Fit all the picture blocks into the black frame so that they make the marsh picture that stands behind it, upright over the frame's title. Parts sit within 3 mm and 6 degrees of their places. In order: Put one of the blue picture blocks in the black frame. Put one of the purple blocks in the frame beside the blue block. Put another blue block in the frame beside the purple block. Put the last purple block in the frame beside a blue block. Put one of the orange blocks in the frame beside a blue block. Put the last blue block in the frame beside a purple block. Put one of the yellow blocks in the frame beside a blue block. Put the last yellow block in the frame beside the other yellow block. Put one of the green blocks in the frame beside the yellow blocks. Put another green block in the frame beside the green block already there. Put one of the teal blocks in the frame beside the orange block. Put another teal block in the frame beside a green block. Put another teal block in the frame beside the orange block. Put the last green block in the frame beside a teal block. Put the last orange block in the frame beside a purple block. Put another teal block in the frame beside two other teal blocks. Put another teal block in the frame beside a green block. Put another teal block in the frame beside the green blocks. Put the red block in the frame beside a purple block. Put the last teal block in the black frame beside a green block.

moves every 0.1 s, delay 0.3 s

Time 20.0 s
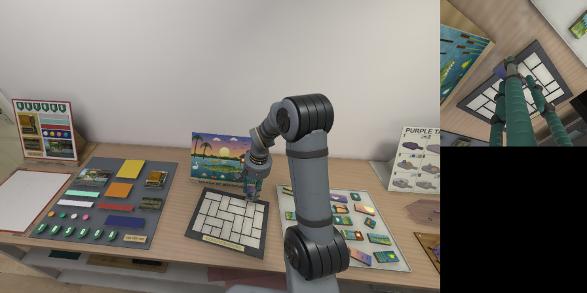C542 R530674372500600500594500466049e537556334

R457501503501543500500
R460501503501540500500
R464501503501538500500
R469503502500534500500
R474505502501531501500
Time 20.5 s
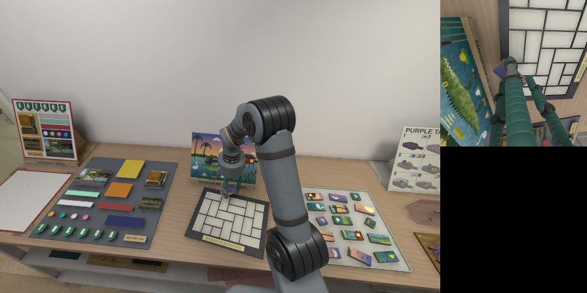C542 R506674375500600500538500407049e520558336

R482507501501525501500
R488508501500519500500
R494508501500510500500
R498507501
R501504500
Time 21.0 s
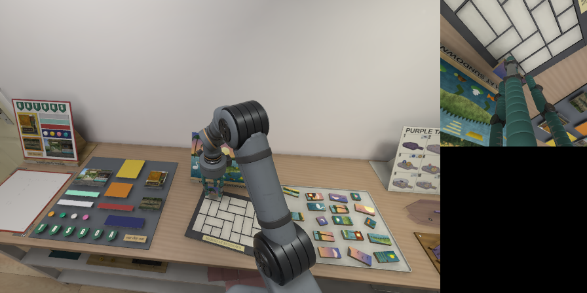C542 R491676376500600500478500402049e508561337

R501501499500501500500
hold
hold
R501503499500499500500
R502507498
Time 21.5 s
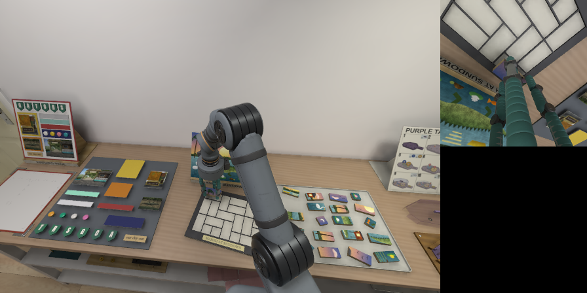C542 R489679376500600500469500405049e506563338

R502508499500499500500
R501507500
R500507500
R500507500
R500505500
